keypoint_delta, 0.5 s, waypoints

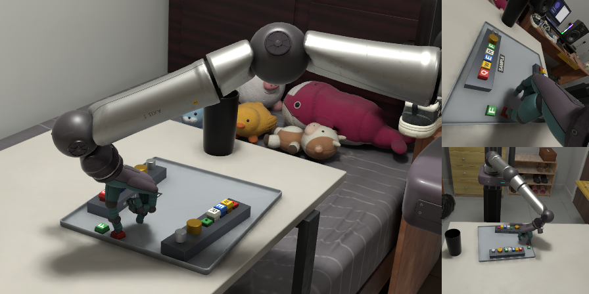R -138 645 1087, 0 100 -1, 75 1 67, 20, tips 15 22 125, 15 70 125, 7 43 74, -10 40 66, -21 39 60. Base. Camera 675, 2 41 91, 100 -5 0

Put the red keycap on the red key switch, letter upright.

R519502513504501503498500497t501502499i500500500m500500500r500500499l499500500 B500500500
